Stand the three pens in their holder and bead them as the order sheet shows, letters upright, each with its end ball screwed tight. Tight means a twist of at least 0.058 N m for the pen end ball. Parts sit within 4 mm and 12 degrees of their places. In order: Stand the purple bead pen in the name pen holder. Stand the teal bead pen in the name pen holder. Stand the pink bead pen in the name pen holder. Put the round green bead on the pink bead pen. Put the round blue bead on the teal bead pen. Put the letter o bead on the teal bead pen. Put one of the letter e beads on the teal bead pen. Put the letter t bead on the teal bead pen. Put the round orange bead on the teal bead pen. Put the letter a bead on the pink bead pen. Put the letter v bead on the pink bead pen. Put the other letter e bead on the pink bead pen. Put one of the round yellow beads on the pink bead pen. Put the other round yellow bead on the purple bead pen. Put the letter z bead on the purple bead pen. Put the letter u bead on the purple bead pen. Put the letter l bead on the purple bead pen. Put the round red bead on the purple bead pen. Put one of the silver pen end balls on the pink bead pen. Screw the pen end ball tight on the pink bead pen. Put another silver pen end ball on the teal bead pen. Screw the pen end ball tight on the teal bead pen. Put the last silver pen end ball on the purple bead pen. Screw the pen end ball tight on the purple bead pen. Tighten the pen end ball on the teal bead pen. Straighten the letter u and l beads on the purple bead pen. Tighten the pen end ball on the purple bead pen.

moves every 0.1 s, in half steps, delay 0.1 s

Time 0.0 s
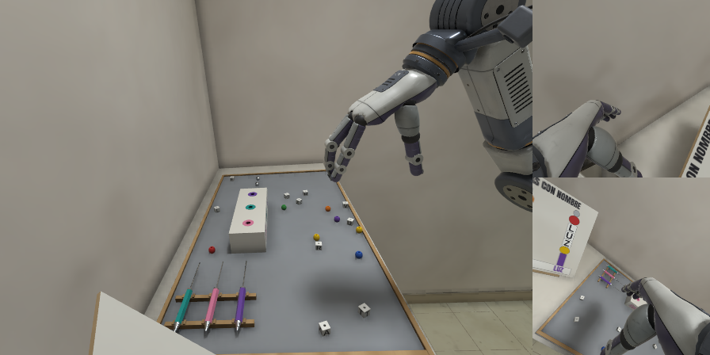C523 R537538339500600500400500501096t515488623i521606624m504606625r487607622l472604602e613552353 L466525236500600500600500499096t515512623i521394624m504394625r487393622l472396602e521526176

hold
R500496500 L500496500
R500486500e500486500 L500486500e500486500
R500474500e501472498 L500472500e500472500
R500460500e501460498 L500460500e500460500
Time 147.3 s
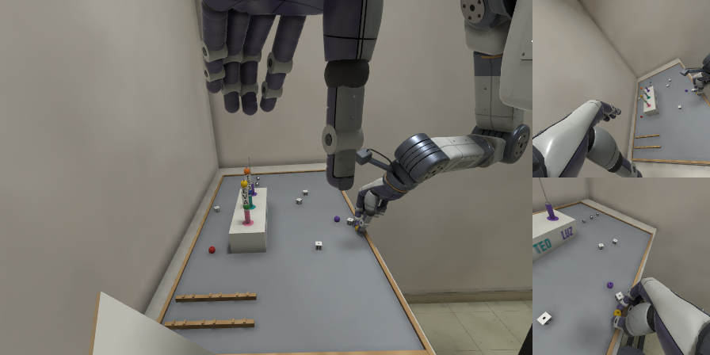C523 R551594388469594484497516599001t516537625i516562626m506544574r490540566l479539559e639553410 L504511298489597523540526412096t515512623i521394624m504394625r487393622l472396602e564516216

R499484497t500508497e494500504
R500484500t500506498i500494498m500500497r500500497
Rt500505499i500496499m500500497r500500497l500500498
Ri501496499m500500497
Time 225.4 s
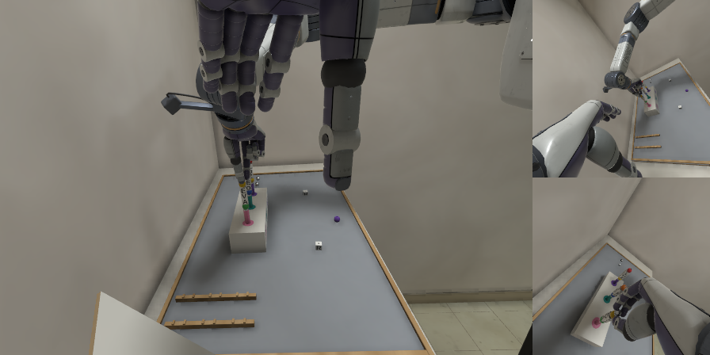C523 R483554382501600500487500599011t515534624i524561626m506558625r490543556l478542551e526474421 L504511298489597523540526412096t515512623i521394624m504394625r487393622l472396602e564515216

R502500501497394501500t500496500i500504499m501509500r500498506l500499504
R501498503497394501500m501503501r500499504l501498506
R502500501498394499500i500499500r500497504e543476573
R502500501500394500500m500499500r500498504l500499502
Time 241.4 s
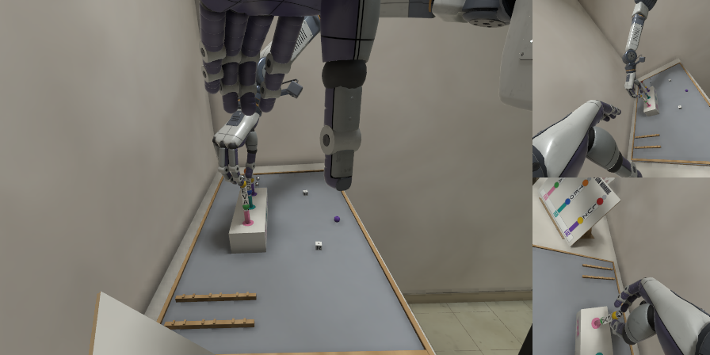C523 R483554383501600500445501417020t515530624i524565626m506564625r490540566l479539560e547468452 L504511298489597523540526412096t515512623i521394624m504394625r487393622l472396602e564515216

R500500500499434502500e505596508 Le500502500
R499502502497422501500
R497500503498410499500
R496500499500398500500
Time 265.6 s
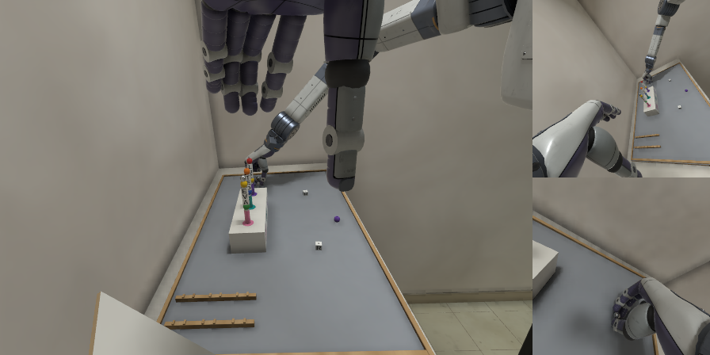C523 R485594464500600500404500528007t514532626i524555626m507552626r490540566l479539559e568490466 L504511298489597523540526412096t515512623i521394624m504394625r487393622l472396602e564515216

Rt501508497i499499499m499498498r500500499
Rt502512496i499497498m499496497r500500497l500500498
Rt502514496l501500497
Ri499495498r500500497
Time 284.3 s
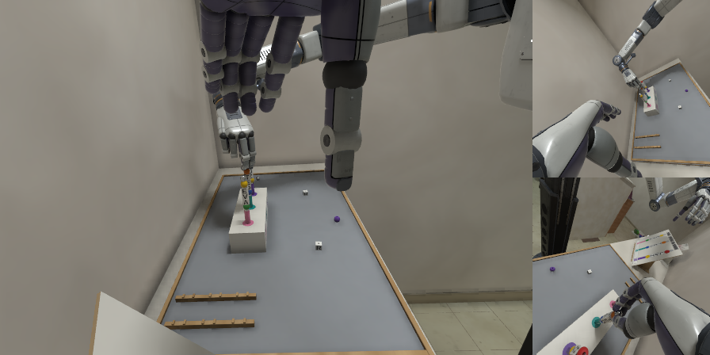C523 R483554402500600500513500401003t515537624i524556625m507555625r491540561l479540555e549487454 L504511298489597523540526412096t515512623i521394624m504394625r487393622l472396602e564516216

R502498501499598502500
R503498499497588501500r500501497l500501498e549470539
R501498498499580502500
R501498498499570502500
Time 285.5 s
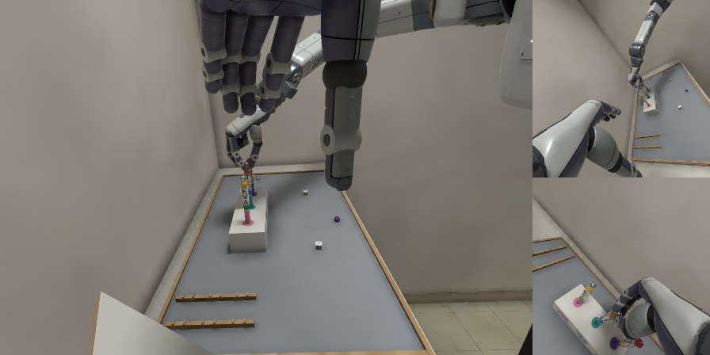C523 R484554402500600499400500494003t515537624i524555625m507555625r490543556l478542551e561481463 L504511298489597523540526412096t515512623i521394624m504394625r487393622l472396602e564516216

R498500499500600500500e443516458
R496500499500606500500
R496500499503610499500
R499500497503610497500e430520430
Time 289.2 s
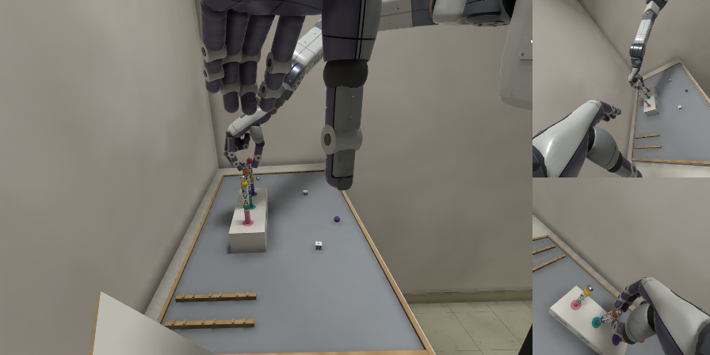C523 R484554401500600500403500475020t515530624i523564625m506564625r490541565l479540558e560472463 L504511298489597523540526412096t515512623i521394624m504394625r487393622l472396602e564516216

R497500501500450500500l500499501
R497500501500450500500
R497498501500450500500
R497500501499452502500e504534506
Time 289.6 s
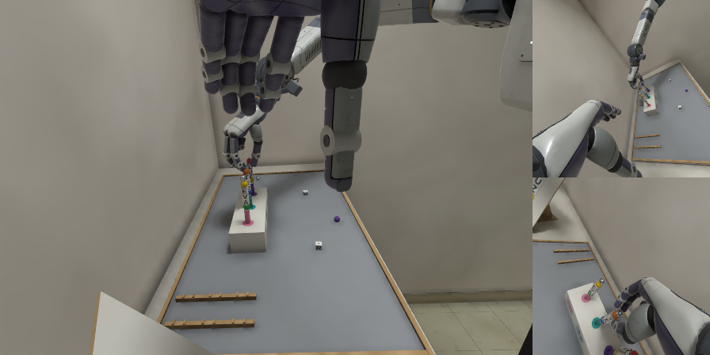C523 R484554402500600500420500441020t515530624i523564625m506564625r490540566l479539559e560469462 L504511298489597523540526412096t515512623i521394624m504394625r487393622l472396602e564516216

R499502502500452500500e505554508
R501502503500450500500e502552501
R499500502500438500500e492554493
R498500499500420500500
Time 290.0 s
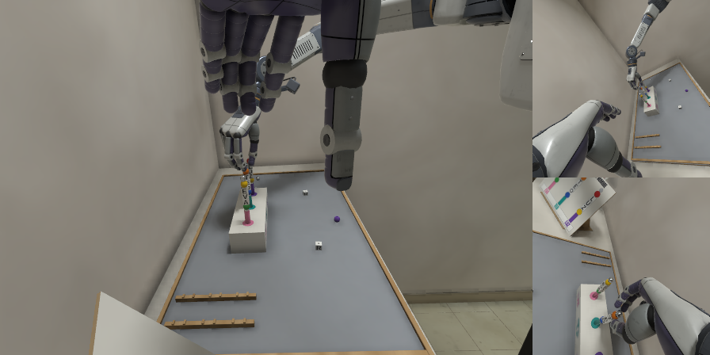C523 R484554402500600500447500415020t515530624i523564625m506564625r490540566l479539559e560481463 L504511298489597523540526412096t515512623i521394624m504394625r487393622l472396602e564516217

R498500499500406500500
R498500499500398500500
R498500499500394500500
R498500499500392500500
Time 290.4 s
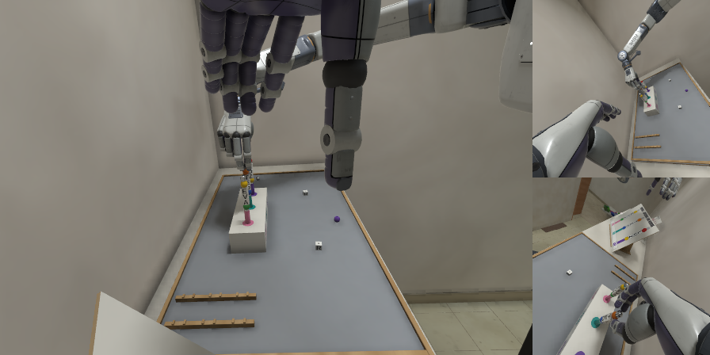C523 R483554402500600500515500401020t515530624i523564625m506564625r490540566l479539559e547488452 L504511298489597523540526412096t515512623i521394624m504394625r487393622l472396602e564516217

R498500499502392501500e424504412
R498502499502392501500e433488411
R498500499504392501500t500505500i500496500m500496500
R498500499504394501500
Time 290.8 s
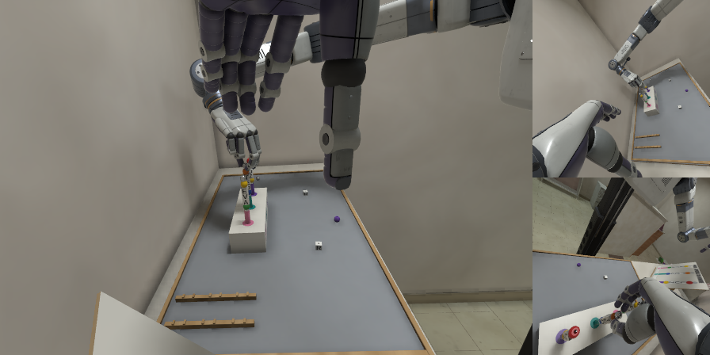C523 R483554402499600498582499442019t515530624i523564625m506564625r490540566l479539559e534487435 L504511298489597523540526412096t515512623i521394624m504394625r487393622l472396602e564516216

R498498499504412500500i500495500m500496500e469488444
R497498503504452500500t500504500i500495500m500496500
Rt500504500i500495500m500496500
Rt500504500i500495500m500496500
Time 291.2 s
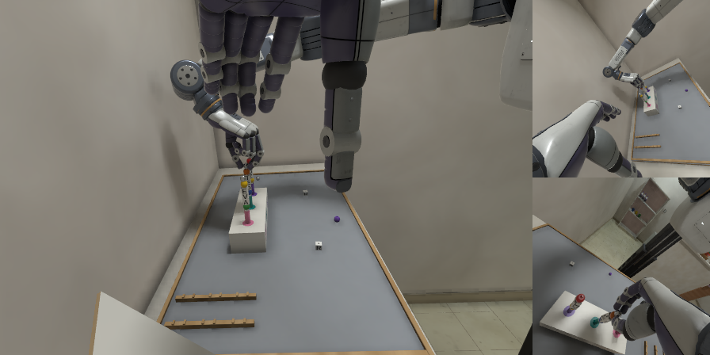C523 R483554401500600499599500489008t515535624i523558626m506559625r490540566l479539559e530486427 L504511298489597523540526412096t515512623i521394624m504394625r487393622l472396602e564516216

R499500502502520501500t500499500i500499500m500495500
R500502500502562501500t500502500i500498500m501500500
R501502503500596500500t501508498i499497499m500499499r500500499l500500499e532506559
R500502504500606500500t501514496i499494498m500497498r500500497l501500498
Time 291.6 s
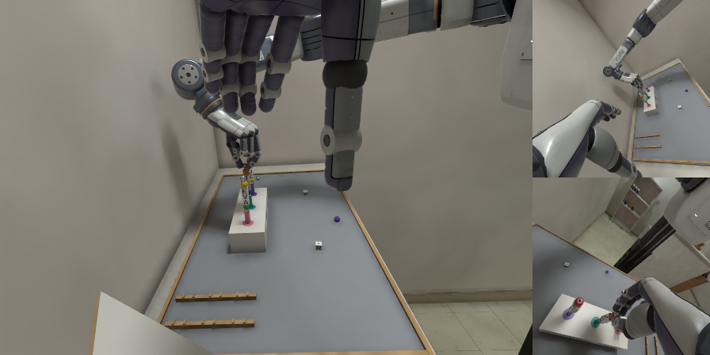C523 R483554401500600500592500460006t515535625i524556626m507557626r490540566l479539559e533487434 L504511298489597523540526412096t515512623i521394624m504394625r487393622l472396602e564516216

R501500503500608500500t502516494i498493497m499494497l501500497
R502500501500610500500m499493497r500500497e571496590
R502500501497610501500i498491497m499492497r500500497l501500497
R502500501497610501500e579486580
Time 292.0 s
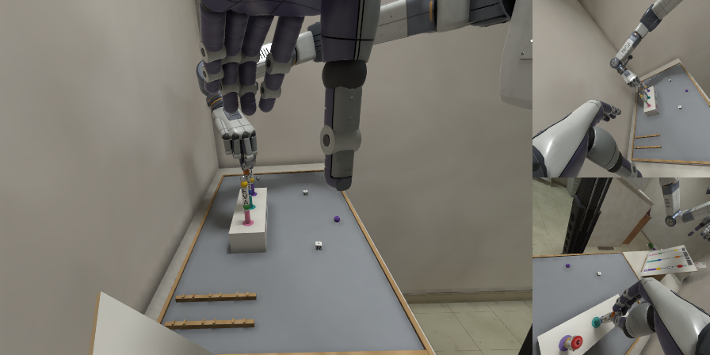C523 R483554402500600501534501406003t515538624i523556626m506557625r490540563l479539556e547487451 L504511298489597523540526412096t515512623i521394624m504394625r487393622l472396602e564516216

R503500499499604502500m500493497r500500497l500501498
R503498499499594502500r500500497l500500498
R501500498499588502500e544468536
R500500500499576502500r499501497l500501498
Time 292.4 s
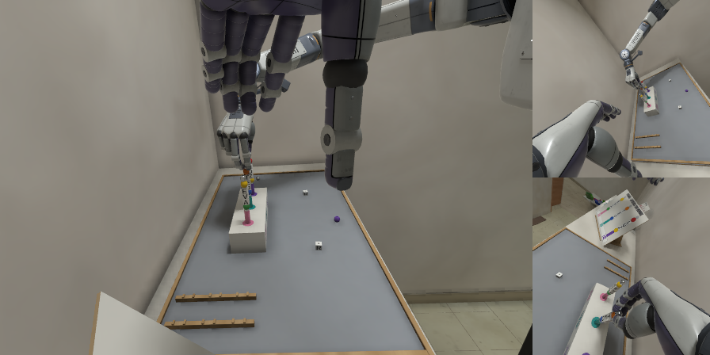C523 R484554402501600501462501408003t514538624i524555626m506556625r491540559l479539554e559482462 L504511298489597523540526412096t515512623i521394624m504394625r487393622l472396602e564516216

R501500498499564502500
R501500498498558499500e510472508
R501500498498556499500e506482507
R501500498500558500500t503515495r500502499l500501499e509504505 Le497502501
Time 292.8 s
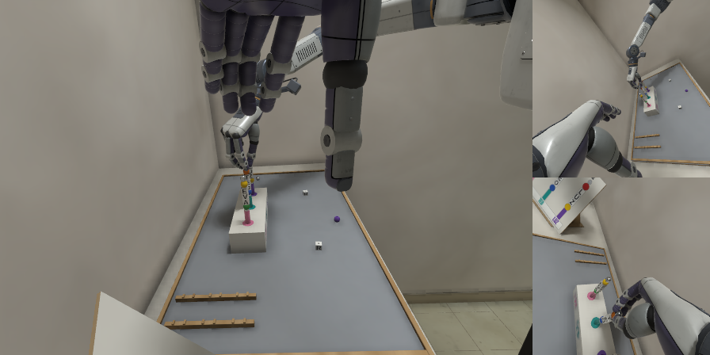C523 R484554402500600500424500436003t514538624i524555626m506556625r490541557l479540552e562476464 L504511298489597523540526412096t515512623i521394624m504394625r487393622l472396602e564516216

R501500498500562500500t503513496i498493497m500494497
R500500500500564500500t503512496i499493497m500495497l500501499
R498500499500570500500t503513496
R498500499500584500500t502515495i498492497m500494497
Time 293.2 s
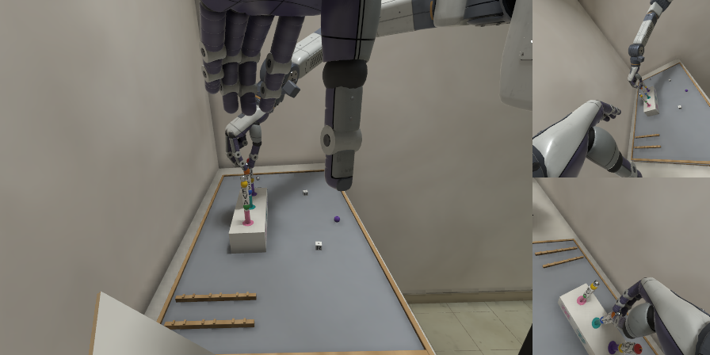C523 R484554402501600500403501476003t515537624i524555625m506556625r490543556l478541551e562480464 L504511298489597523540526412096t515512623i521394624m504394625r487393622l472396602e564516217

R497500497500598500500e449514464
R497500497502604501500
R496498499502608501500
R498500499501610498500e431520434
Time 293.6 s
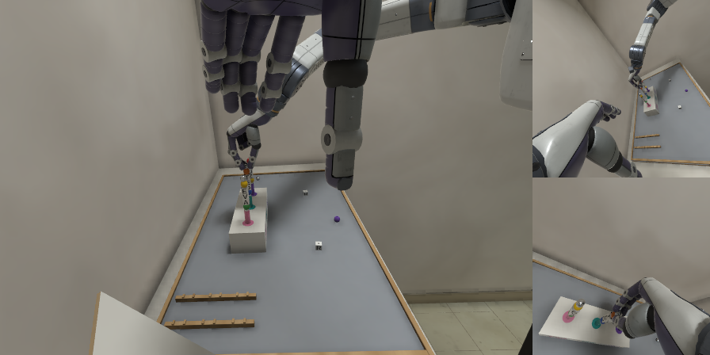C523 R484554401499600499411500546003t515537624i523555626m506556625r490543556l478542551e550484455 L504511298489597523540526412096t515512623i521394624m504394625r487393622l472396602e564516217

R498500499501610498500
R499500497501610498500e438524424
R499500497501608496500e448522428
R501502498501608496500e450494428
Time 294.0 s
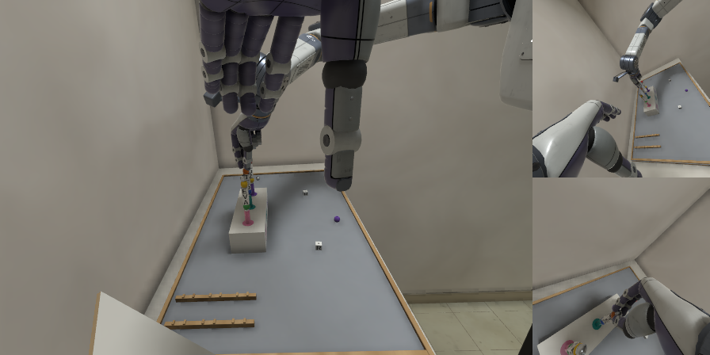C523 R483554401499600499473501596003t515538624i523555626m506556625r490543556l478542551e538489440 L504511298489597523540526412096t515512623i521394624m504394625r487393622l472396602e564516217

R501500498501592496500e458472440
R500498500501550498500
hold
R502498501498502499500
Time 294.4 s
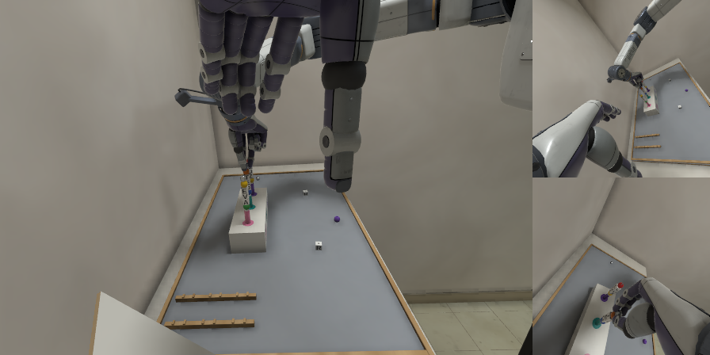C523 R483554401499600500524500597003t515538624i523555626m506556625r490543556l478542551e532486433 L504511298489597523540526412096t515512623i521394624m504394625r487393622l472396602e564516217

hold
hold
hold
R498500499500496500500t501509497i499495498m500497498
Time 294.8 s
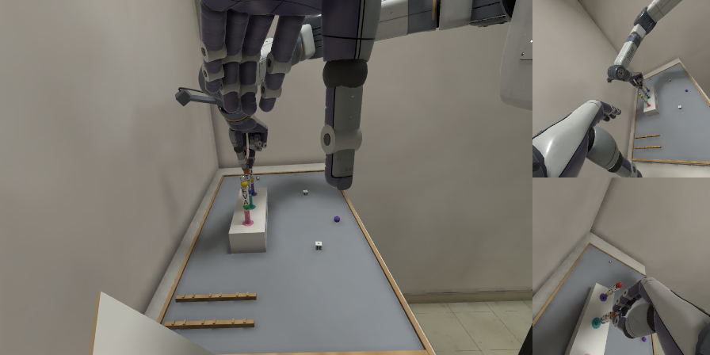C523 R483554401500600499525501597003t515538624i523555626m506556625r490543556l478542551e532485433 L504511298489597523540526412096t515512623i521394624m504394625r487393622l472396602e564516217

R500500500500486500500t500501500i500499500m500499500
R500500500500452500500t500498500i500502500m500502500e509480521
R500500500500414500500t500496500i500504500m500504500
R502500501500396500500t500493500i500509500m500508500r500499501l500499501
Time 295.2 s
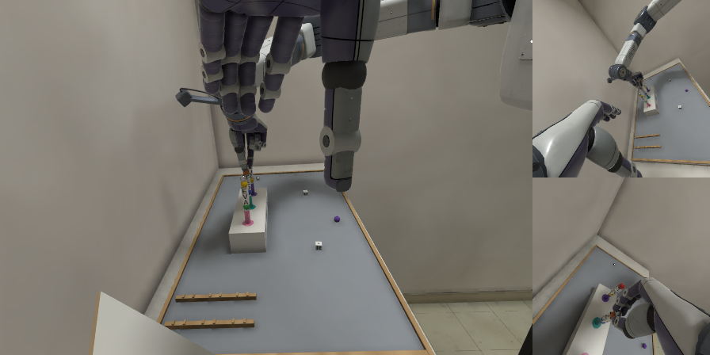C523 R483554401500600499500501600007t515535625i524557626m506557625r490543556l478542551e535482437 L504511298489597523540526412096t515512623i521394624m504394625r487393622l472396602e564516217

R504500501500392500500t500493499i500508499m500509500r500498504e546472566
R504500501500392500500t500496500i500505500m500504501r500499504l501498505
R502500501499392502500i500501500r500499507l501499504
R502500501499392502500m500499500e568486570
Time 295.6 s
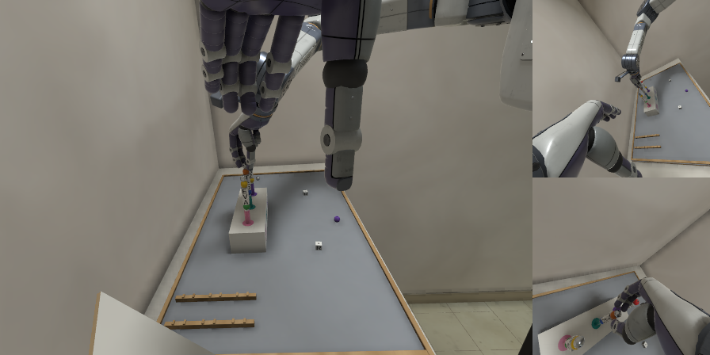C523 R483554401501600500428500569021t515529624i524565625m506565625r490541560l478540554e546478452 L504511298489597523540526412096t515512623i521394624m504394625r487393622l472396602e564516217

R502500501499394502500r500499505l500500502
R501500503498396499500r500500502e562484551 Le500500500
R501500503498400499500r500500502l500500502e547474534 Le500502500
R497498501497418501500
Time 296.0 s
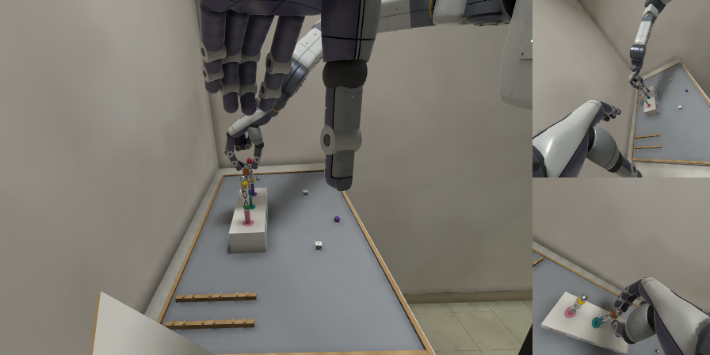C523 R484554401501600501400501497021t515529625i524565626m506564625r490540565l478539557e558473462 L504511298489597523540526412096t515512623i521394624m504394625r487393622l472396602e564516217

R497498501497438501500l500500502e512476507
R497500503498450499500
R497500503498452499500
R499500502499452502500l501500501
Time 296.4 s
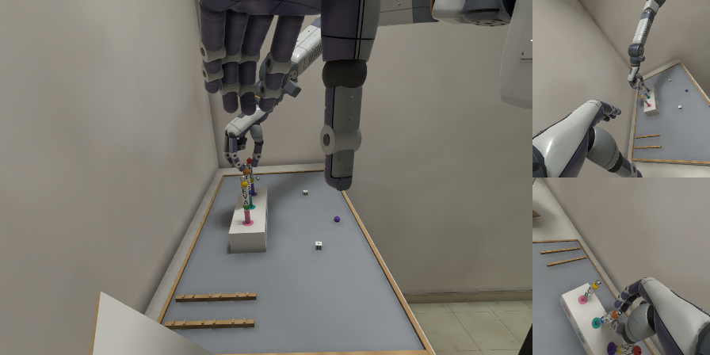C523 R484554402501600500412501452021t515529625i524565626m506564625r490540566l478539559e560469462 L504511298489597523540526412096t515512623i521394624m504394625r487393622l472396602e564516217

R497500501499452502500e506524507
R499502502500452500500e504544506
R499502502500452500500e502550505
R498500499500446500500e498554499 Le497506501
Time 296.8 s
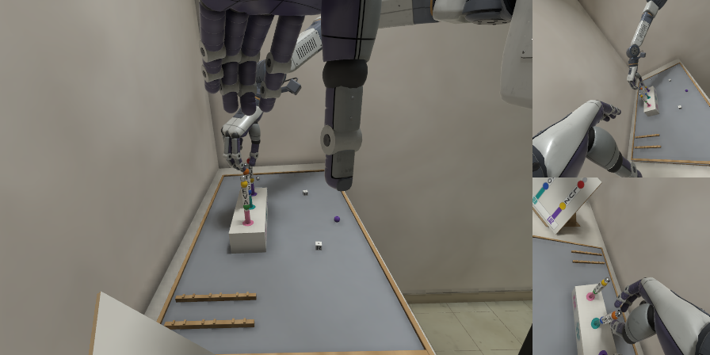C523 R484554402500600500434500425021t515529625i524565626m506564625r490540566l479539559e560476463 L504511298489597523540526412096t515512623i521394624m504394625r487393622l472396602e564516217

R500498500500430500500e487558489
R500500500500414500500 Le501492498
R498502499500404500500
R496500499500398500500
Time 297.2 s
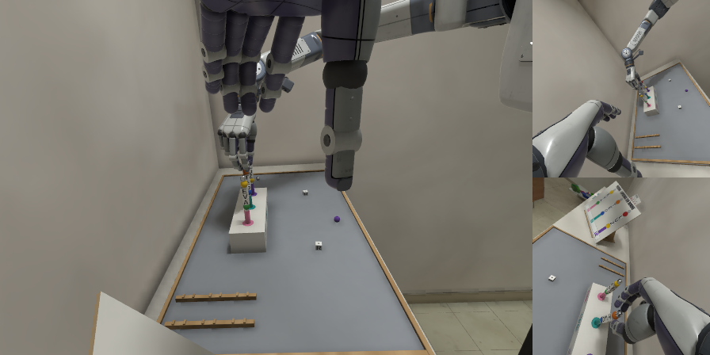C523 R484554402500600500484500401021t515529625i524565626m506564625r490540566l479539559e553485457 L504511298489597523540526412096t515512623i521394624m504394625r487393622l472396602e564516216

R498502499500394500500
R498500499500390500500
R498500499502390501500e428496412
R498500499504392501500t500504500i500496500m500497500
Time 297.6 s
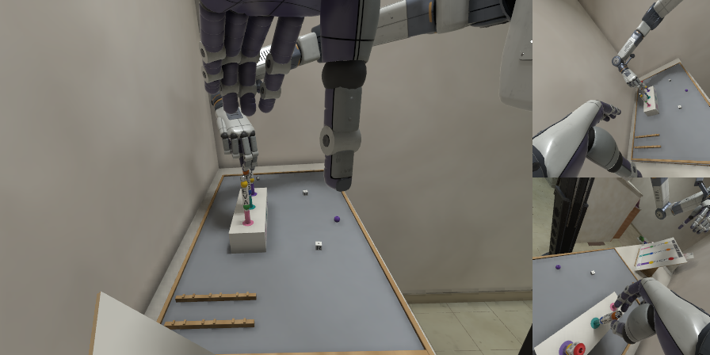C523 R483554402500600498559499419021t515529625i524565626m506564625r490540566l479539559e538488441 L504511298489597523540526412096t515512623i521394624m504394625r487393622l472396602e564516216

R498498499504392501500t500506500i500494500m500496500e447486419
R499500502504394500500i500494500m500496500
R497498503504428500500t500505500i500494500m500495500
R497500501504470501500t500505500i500494500m500496500
